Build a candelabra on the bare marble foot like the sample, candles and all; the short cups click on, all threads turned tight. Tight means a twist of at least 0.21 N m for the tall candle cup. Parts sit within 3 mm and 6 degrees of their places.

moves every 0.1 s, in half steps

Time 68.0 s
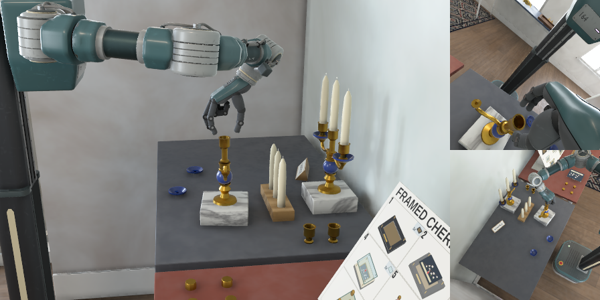C520 R500600578500600500401500489045t514517624i524577626m506577626r490540566l479540559e484540517

hold
R496516509t501503500i500497500m500497500
R495534518t501502500i500499500m500499500
R493540517t501507499i500496499m500496499r500500499l500500499
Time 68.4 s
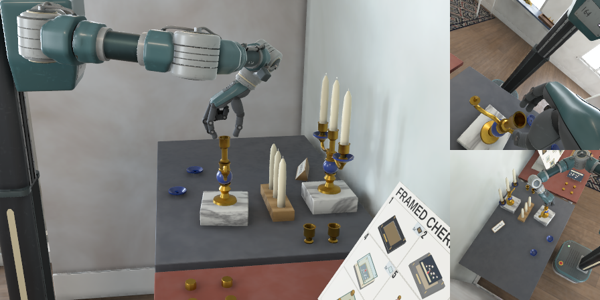C520 R500604580500600500401500489041t515519624i524575626m506575626r490540566l479540559e484542518

R496530509t500503500i500497500m500497500r499500500l500499500
R497516500t500504500i500497500m500497500r500500499
Rt500499500i500499500r500500501l500500501
Rt500502500i500498500m500498500r501500500
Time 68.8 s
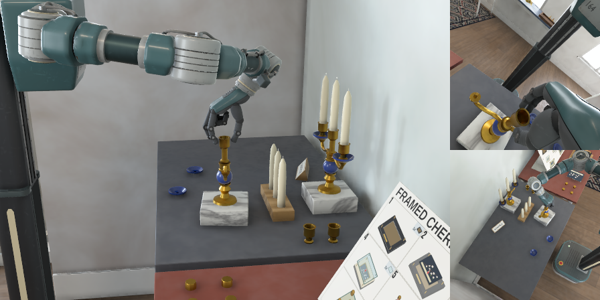C520 R500607580500600500401500489034t515522624i524572625m506572625r490540566l479539560e484545519

Rt500499500i500499500m500499500r500500501
Rt500501500i500498500m500497500
Rt500503500i500495500m500495500
R500500503
R500500503500502500500i500495500m500495500
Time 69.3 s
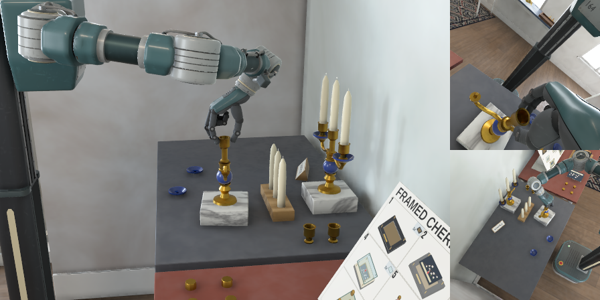C520 R500607580500600500401500489028t515525624i524569626m506567625r490540567l479539560e484545519

Rt500503501i500501500m500495500r500500499
Rm501500500
R499500502500508500500t500504500m500501499
R499500502500544500500t500502499i500497499m500497499e493498471
